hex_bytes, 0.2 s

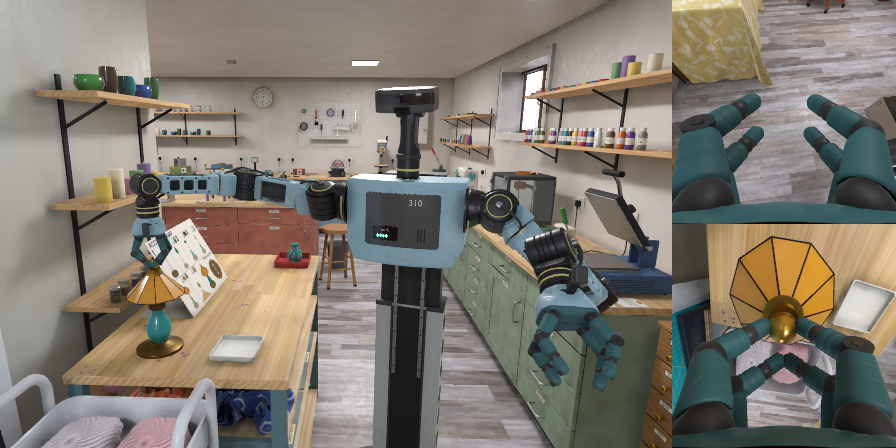R -514 372 1182, 0 100 0, 98 0 20, 19, tips 18 -18 130, 19 17 130, -19 5 126, -19 -6 126. L 344 330 554, -13 58 -81, -99 0 16, 41, tips 18 29 131, 19 -29 131, -19 -29 131, -19 29 131. Base. Camera 1441, 0 21 98, 100 -1 0

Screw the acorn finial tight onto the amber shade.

82079E8097FC7FBD99F6B8007F280180081980E80080F8068007E6805800800800800800800A1A800800800800800800800800800800800800800800800
